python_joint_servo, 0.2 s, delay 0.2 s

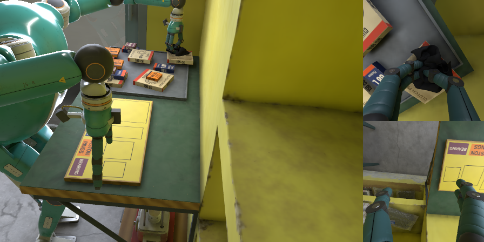R joints 131 127 -90 110 105 -102 -79, 339 -522 165, 0 0 -100, 0 100 0, 126, tips 0 -75 146, 12 74 147, -12 74 147. L joints 102 76 -68 74 -85 92 60, 595 389 63, 1 0 -100, 79 62 1, 0, tips 0 5 141, 12 -7 145, -12 -7 145. Torso joints 377. Base. Camera 422 -1063 654, 14 81 -57, 99 -11 9
right.servo_j([2.278, 2.221, -1.572, 1.913, 1.837, -1.783, -1.382])
right.gripper.move(0.126)
right.move_thumb(0.000, -0.075, 0.146)
right.move_index(0.012, 0.074, 0.147)
right.move_middle(-0.012, 0.074, 0.147)
left.servo_j([1.788, 1.334, -1.192, 1.296, -1.489, 1.601, 1.051])
left.gripper.move(0.000)
left.move_thumb(0.000, 0.005, 0.141)
left.move_index(0.012, -0.007, 0.145)
left.move_middle(-0.012, -0.007, 0.145)
torso.move(0.377)
base.move(0.000, 0.000, 0.000)

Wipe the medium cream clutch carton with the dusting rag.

right.servo_j([2.277, 2.219, -1.572, 1.912, 1.836, -1.783, -1.381])
left.servo_j([1.815, 1.250, -1.190, 1.325, -1.502, 1.615, 1.164])
left.move_thumb(0.000, -0.014, 0.130)
left.move_index(0.012, 0.011, 0.136)
left.move_middle(-0.012, 0.011, 0.136)
